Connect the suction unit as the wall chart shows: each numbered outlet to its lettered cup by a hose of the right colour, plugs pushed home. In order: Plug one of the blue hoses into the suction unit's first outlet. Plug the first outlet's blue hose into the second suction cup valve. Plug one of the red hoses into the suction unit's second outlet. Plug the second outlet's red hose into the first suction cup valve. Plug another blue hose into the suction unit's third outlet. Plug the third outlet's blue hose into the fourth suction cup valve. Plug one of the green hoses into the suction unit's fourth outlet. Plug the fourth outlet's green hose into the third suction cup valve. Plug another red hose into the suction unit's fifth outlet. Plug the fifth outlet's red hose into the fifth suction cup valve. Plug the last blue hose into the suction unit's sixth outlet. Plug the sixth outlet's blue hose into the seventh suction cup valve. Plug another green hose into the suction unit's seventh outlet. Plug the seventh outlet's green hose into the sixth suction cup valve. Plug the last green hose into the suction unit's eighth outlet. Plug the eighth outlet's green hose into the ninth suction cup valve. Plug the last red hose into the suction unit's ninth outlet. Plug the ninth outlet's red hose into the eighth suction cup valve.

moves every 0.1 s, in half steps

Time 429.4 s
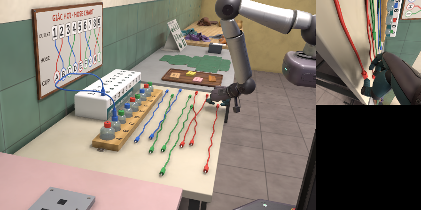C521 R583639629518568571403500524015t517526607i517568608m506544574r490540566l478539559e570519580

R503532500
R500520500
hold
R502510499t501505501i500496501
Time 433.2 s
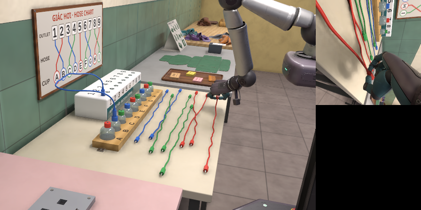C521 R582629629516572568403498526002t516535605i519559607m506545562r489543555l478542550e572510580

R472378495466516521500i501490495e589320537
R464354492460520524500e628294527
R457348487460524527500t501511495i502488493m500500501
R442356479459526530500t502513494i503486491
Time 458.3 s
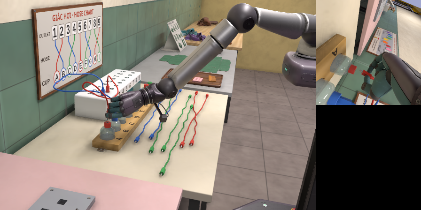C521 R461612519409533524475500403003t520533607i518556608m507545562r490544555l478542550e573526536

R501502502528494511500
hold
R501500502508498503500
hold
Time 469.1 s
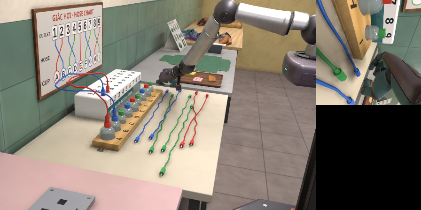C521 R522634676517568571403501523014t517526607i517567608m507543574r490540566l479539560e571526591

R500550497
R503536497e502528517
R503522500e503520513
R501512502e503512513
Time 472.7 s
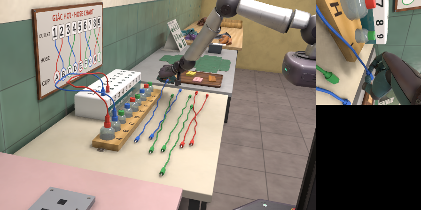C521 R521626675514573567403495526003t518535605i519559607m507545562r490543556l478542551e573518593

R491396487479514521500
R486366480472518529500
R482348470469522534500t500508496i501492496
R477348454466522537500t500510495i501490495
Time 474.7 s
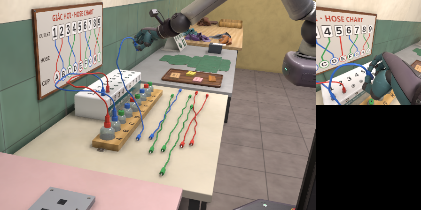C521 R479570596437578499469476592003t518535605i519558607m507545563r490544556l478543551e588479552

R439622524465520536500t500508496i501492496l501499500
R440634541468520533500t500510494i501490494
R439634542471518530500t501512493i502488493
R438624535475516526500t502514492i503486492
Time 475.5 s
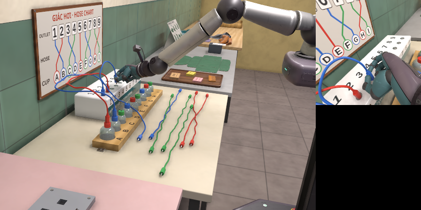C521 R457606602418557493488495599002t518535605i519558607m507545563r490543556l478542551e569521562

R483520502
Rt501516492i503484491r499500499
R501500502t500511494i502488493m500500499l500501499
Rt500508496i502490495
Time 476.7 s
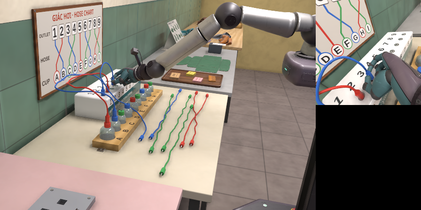C521 R455609602416554493490498600002t518535606i520558608m507545562r489543555l477542551e568526564

R496504501489506509500
R498506501492504507500
R501508502
R503506503
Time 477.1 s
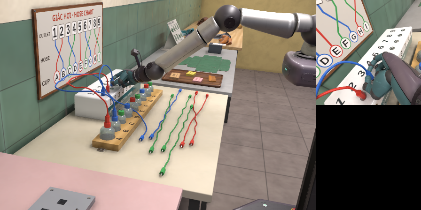C521 R454610602414551493493502600002t518535606i520558608m507545562r489543555l477542551e568529565

R501506502
R501506502
R503506500
R504506502
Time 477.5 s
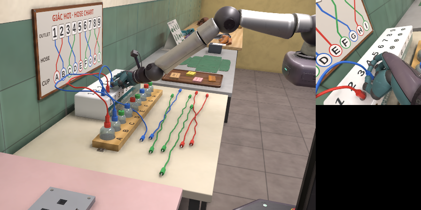C521 R454611602414551493493502600002t518535606i520558608m507545562r489543555l477542551e567530565

R504506502
R504508502t502510495i501489494m500500501
R504508502t502512494i501488493
Rt502514492i502486491
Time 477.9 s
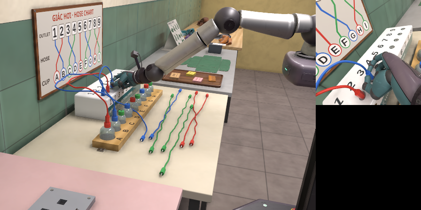C521 R454612602414551493493502600002t519535606i520558608m507545562r489543555l477542551e567531565

R503498500t502516491i502484490
Rt502517491i503483490
hold
Ri504483489
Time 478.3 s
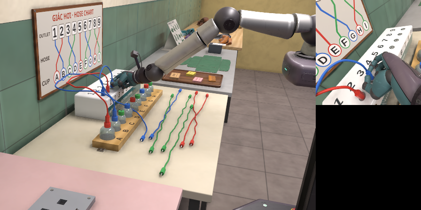C521 R454612603414551493493502600002t519535606i519558608m507545563r489543555l477542551e567531565

hold
hold
R504500499500500500500t502518489i504481487
R503498497505500496500t502519488i505480486
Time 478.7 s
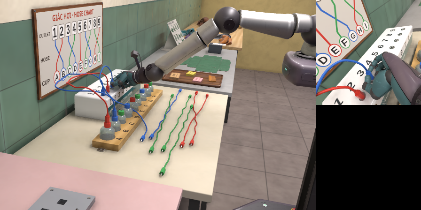C521 R454612603414551493493501600002t519535606i519558608m507545563r489543555l477542551e567531565

R505500496510500494500
R505502496510500494500
R506506495507500496500
R507510496506500498500
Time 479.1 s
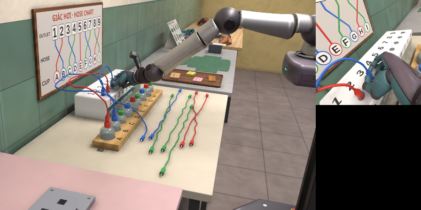C521 R454612603416554496493496600002t519535606i518558608m507545563r489543555l477542551e567531565

R507512496
R507516496505498496500
R507516496505498493500
R507520496
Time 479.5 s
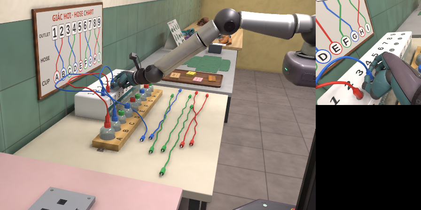C521 R454612603417555498492492599002t520536605i518558608m507545563r489543555l477542551e567532564

R507522496
R507522496
R506524495
R506526495
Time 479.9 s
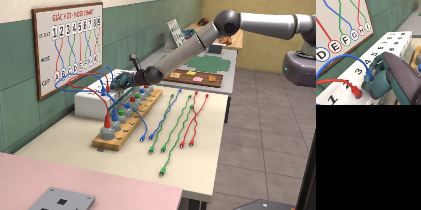C521 R454614603417556498492492599001t521536605i518558608m507545563r489543555l477542551e567533565

R506522495
hold
R501498502500500500500
hold
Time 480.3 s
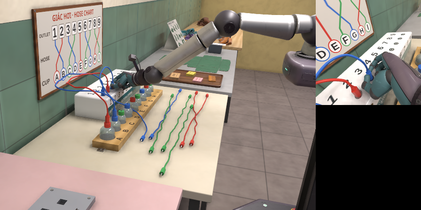C521 R454614603418557498492491599001t521536605i518558608m507545563r489543555l477542551e567534565

hold
hold
hold
hold
Rt500511494i503488494
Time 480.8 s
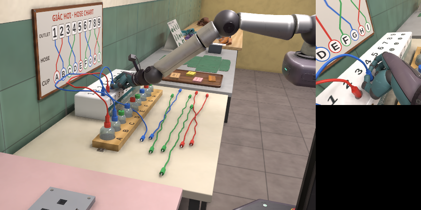C521 R454614603418557498492491599001t521536605i518558608m507545563r489543555l477542551e567533565

Rt500501500i500499500
Rt500498500i499502500
Rt500496501i496504500
Rt499492500i498508499m500499502r500499502l500499501
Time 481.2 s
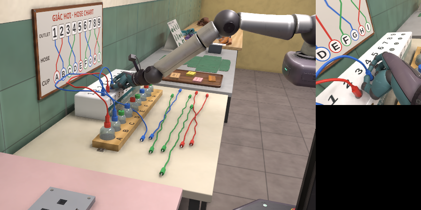C521 R454614602418556498492491599005t521533606i518561608m507545563r489543555l477542551e567533565

Rt498491501i498509499m500498506r500499503l500499502
Rt497495500i499506499m500498507r501498507l501498506
Ri500502500m500499507l502497505
Ri500499500m500500506r501497508l501498505
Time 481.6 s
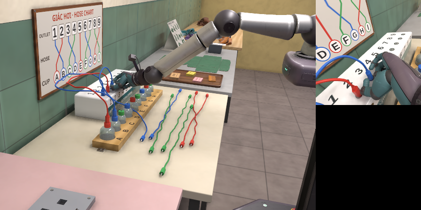C521 R454614602418556498492491599015t518526606i517569607m507543570r490541561l478540556e567533565

Rr500498508l500500502
R514496504r500500507l500500502
R536490506500496500500r500501506l501500502
R559468513499492496500r500502505
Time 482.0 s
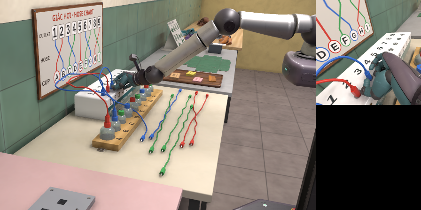C521 R455614603418557498492491599015t518526606i517568607m507543573r490539568l478539558e567531564

R573434527498482486500
R584408533496474477500m499500501r500500499
R594404527497466469500r500499497
R608416503495460467500r500498496
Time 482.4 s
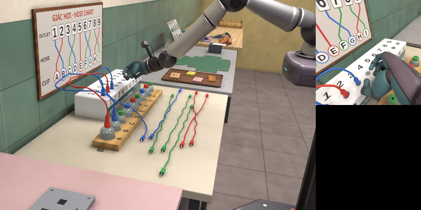C521 R470601607425565487477494597014t518526606i517568607m506543574r490540570l479539559e572507565

R621436470497454469500r500500498
R631456438498452473500r500500498
R631478414500450479500
R617502397503448485500
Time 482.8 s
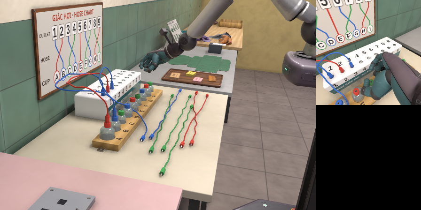C521 R492593598443576469452501588014t518526606i517568607m506543574r490539567l479539559e585483579

R594530385507446489500r500501499
R565554373509444492500
R536572367509444495500
R510584365510444497500
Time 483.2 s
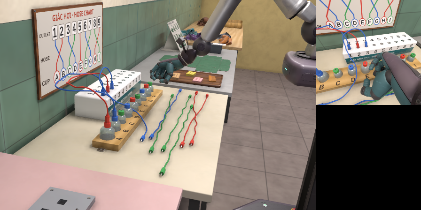C521 R505599579458581458430500571014t518526606i517568607m506543574r490540567l479539559e587482585

R492588365511446498500
R482586368513448497500
R480578372513450497500
R480570385512456495500
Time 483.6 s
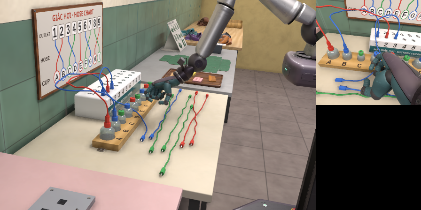C521 R504617553477585453409498541014t518526606i517568607m506543574r490540567l479539559e578495581

R485558402510462494500
R487548424508470493500
R490536445506480495500
R494524466503488497500
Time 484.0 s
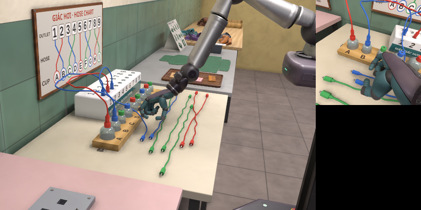C521 R501625539488588454403500524014t518526606i517568607m506543574r490540567l479539559e573505576

R498510483502494499500
hold
R501498502
hold
hold
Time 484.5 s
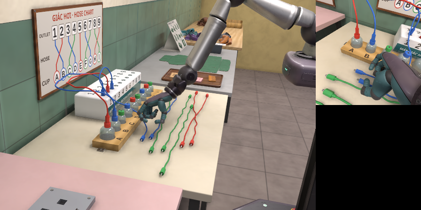C521 R501628536491589455402501520014t518526606i517568607m506543574r490540567l479539559e572507575

R492510488
R479522473
R465540453
R456552446
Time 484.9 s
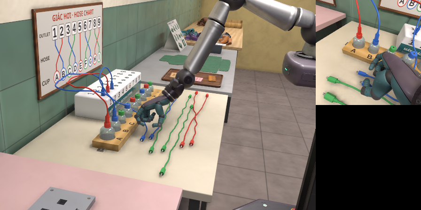C521 R498631532491589455402501520014t518526606i517568607m506543574r490540567l479539559e571511572

R466560461
R483556486
R499536511
R505516522
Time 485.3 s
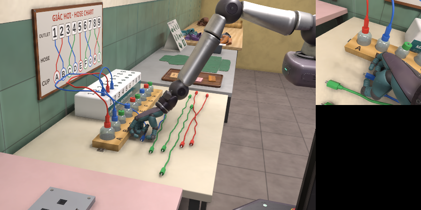C521 R493641527491589455402500520014t518526606i518567607m506543574r490540567l479539559e568522568

R505512522
R503514516500502500500
R502516509i499502501
R501516507t500505500i500496501
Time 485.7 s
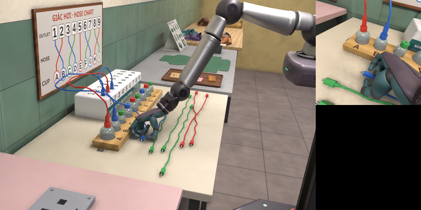C521 R494642529490589456402498520013t518526606i518566607m506543574r490540567l479539559e568523568

hold
Ri500495500
Rt500503500i500494499
Ri500495500
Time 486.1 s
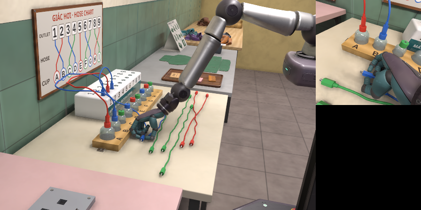C521 R493642529488589456402497520006t518531606i519560608m506543574r490540567l479539559e568523568

Rt499501500i499498500
Rt500506498i501494497m500500499r500500498l500500499
Rt500514494i502487492m501500497r500500497l500500497
Rt502519490i504482488
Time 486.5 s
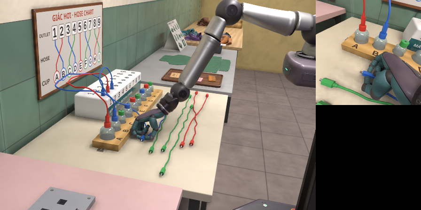C521 R493642529489589456402498521003t519532606i519557608m506543574r490540566l479539559e568523568

Rt501519490m500500497r500500497
Rm500500497r500500497l501501498
Rm500500497l501501498
R504506505m500500497r500500497l501501498
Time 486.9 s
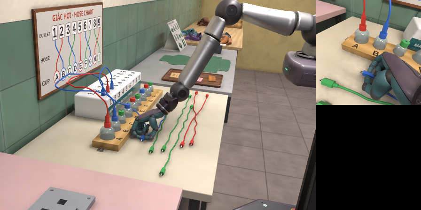C521 R493642529490589455402499520002t519533606i519557607m506543569r491540562l479540555e568524569

R504496505m500500497l500500498
R504484505m500500497r499500497l500500498
R503464503
R503448503t501517490i504484490m500500497r500501497l500501498
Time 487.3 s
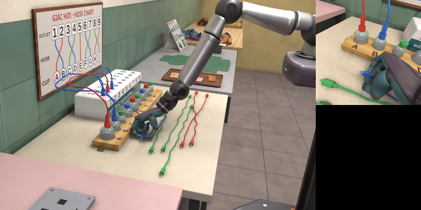C521 R493641530491589455402500521001t518534606i519557608m506543566r490540559l479540553e568521569

R503456500t501512494i503487493r500501498
Rt500508496i502491496m500501498r500501498l500501498
R503492500i502491495r500501499
Rm500501499l500501499
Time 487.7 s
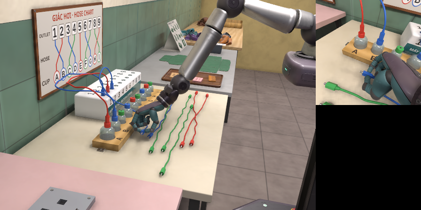C521 R493635530491589455402500521002t518534606i519557608m506544563r490541556l479541551e569516569

Rm500501499r499502499
R504494502
R507472499501498502500i501490494
R511444498504496505500
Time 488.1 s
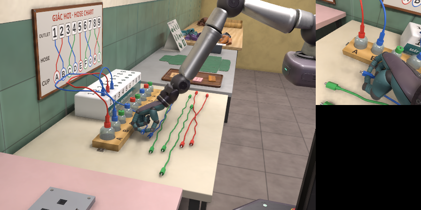C521 R494634530491589455402500520002t518534606i518557608m506545562r490543556l478542550e569515569

R520404496508492506500i502490494
R528374492509490508500
R532352485515484511500t501510494i503489493
R536346474517476514500t501512493i503487492
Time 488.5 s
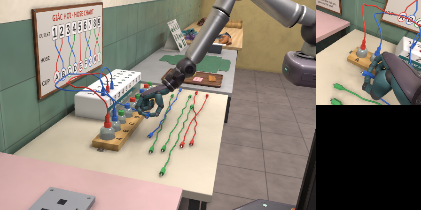C521 R498615528489591460401494515002t518534606i520557608m506545562r490543556l478542550e576497566

R537354457524468519500t501514492i502485490
R539370441528462523500t502516490i498484489
R539388419531460526500t503518489i503482487
R537404405533460527500t503519488i505480485
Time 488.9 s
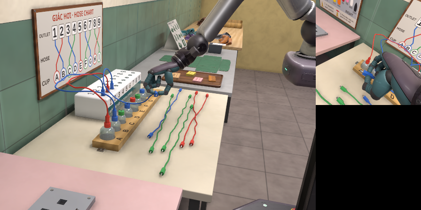C521 R504592519483594472402480492002t518534606i519557608m506545562r490543556l478542550e588479558

R533420406533462527500t502515491i504483488
R528434418535464525500t501511495i503487492m500500499r500501499l500500499
R519450455536464527500t500508496i502490494e550476436
R509462492538464526500l500500501
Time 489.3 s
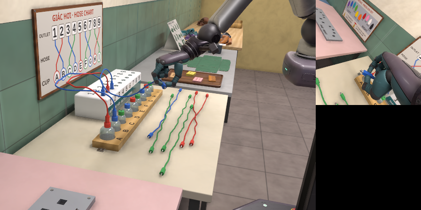C521 R508580505473595487411470465002t519534606i518557608m506545562r490543555l478542550e599471543

R495478541538466526500m500500501l500500501
R484490577538466526500
R476504613536466527500
R471512633538466528500
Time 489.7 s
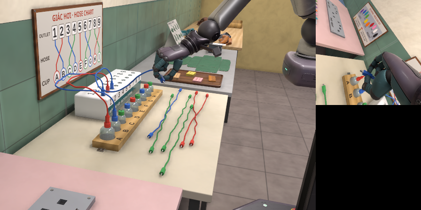C521 R505577516459591502426468441002t519534606i518557608m506545562r490543555l478542551e599470546

R468520644536468530500t501510495i503488492r500500501
R468524644537470531500t501512493i503486490
R467530636536472533500t501514492i504484489
R467536628537474534500t501516491i504482487
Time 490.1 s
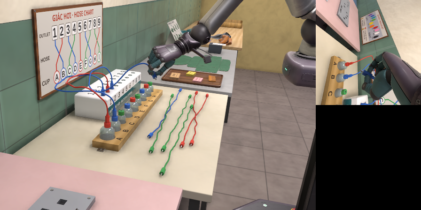C521 R498581541442580512445472422002t519534606i518557608m506545562r490543556l478542551e593474555

R467546615538478536500i504483488e444564508
R467554602538482538500t501513493i504484489
R465568582539484540500t501511495i503486491r500500499
R464582568539486540500t500508496i502489493
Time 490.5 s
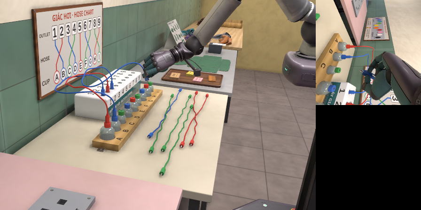C521 R491589560424561521460481410002t519534606i518557608m506545562r490543556l478542551e583486556

R462594554540486537500
R460598542537488534500
R456590532531488526500t500510495i503487491
R453576525523488520500t500512494i503485490
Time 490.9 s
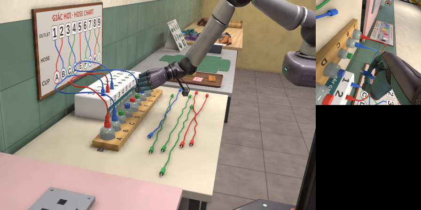C521 R483605568412539525470495405002t519534606i518557608m506545562r490543555l478542551e572508556

R456552519515492511500t501514492i504484488
R462532514508494506500t501516491i504482487
R477514510t501518490i504480485
Ri504481485
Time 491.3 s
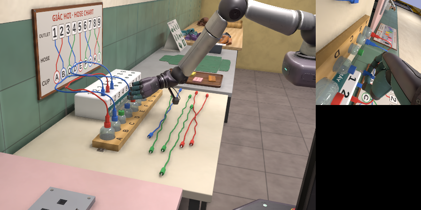C521 R475613571409533524475500403002t519534606i518557608m506545562r490543555l478542551e569519558

Rt501513493i504485489m500500499
Rt500508496i502488492l500500499
Rt500507497i502489493
Rl501500500
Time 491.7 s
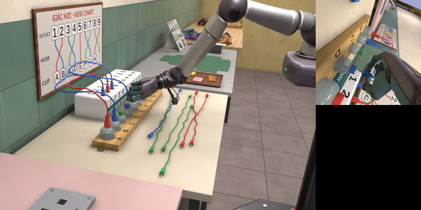C521 R475613571409533524475500403002t518534606i522557608m506545562r490543555l477542550e569520559

Rt501508496i499489492m500500501
hold
hold
hold
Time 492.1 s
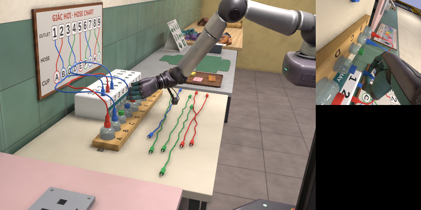C521 R475613571409533524475500403002t519534606i518557608m506545562r490543555l478542550e569520559

hold
hold
hold
R501500502505500512500
R501502502507500523500
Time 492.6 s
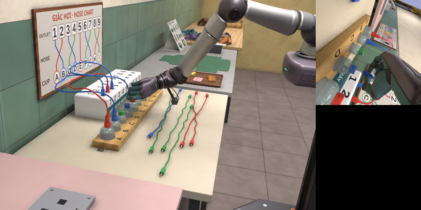C521 R475613571408531524475500403002t519534606i519557608m506545562r490543555l478542550e569520559

R501504502509500529500
R500502503508500530500
R501500502505500522500
hold
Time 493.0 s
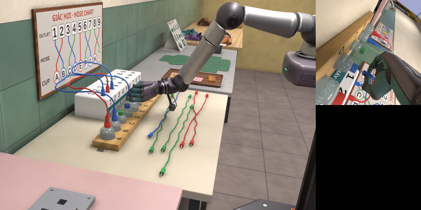C521 R475613571404515525475501403002t519534606i519557608m506545562r490543555l478542550e568527559

R503496500501500504500
R501498502
hold
R501500502501500502500
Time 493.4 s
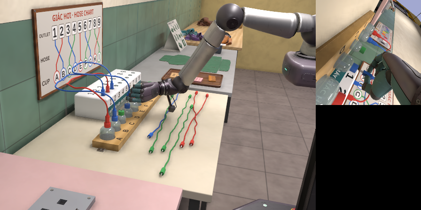C521 R474613571404513525475501403002t519534606i519557608m506545562r490543555l478542550e568527559

R500502503499500508500
R498506501498500513500
R498508501498500513500
R500508503
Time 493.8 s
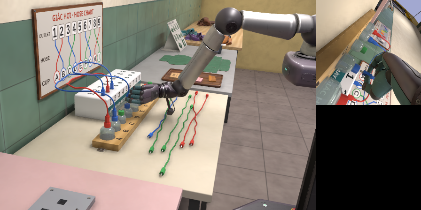C521 R474614571404508525475499403002t519534606i519557608m506545562r490543555l478542550e568531560

R503508503
R503508503
R501506502
R501506502
